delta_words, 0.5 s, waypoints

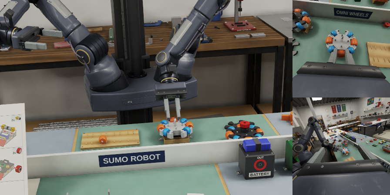R -350 378 1547, 96 7 -28, -29 10 -95, 110. L 59 654 1473, 4 67 -74, -100 0 -6, 25. Base. Camera 717, -2 37 93, 100 5 0

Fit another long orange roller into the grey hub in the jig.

R right 0 tipaway 0 L up 1 tipaway 0 open 15 B500500500
